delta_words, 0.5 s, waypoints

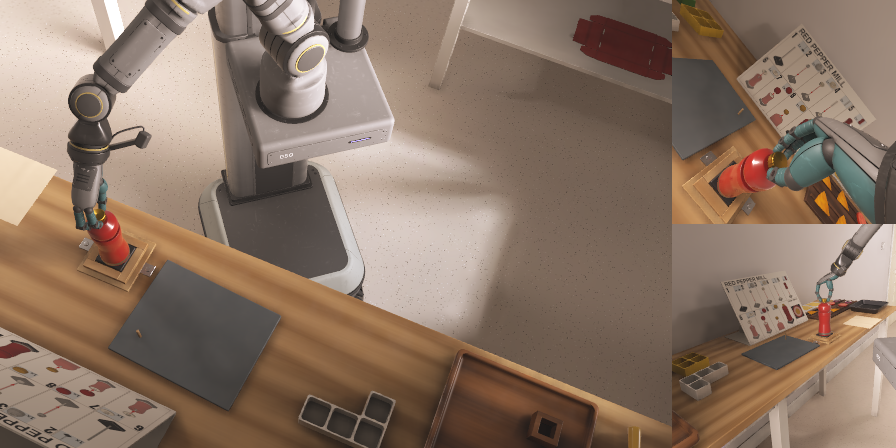R -322 1091 574, 0 100 1, -27 1 -96, 18, tips 12 24 104, 20 54 105, 5 55 105. Base. Camera 1265, 7 88 46, 100 -8 0

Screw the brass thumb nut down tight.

R right 0 cw 45 close 15t502513496i499494498m500494498 B500500500
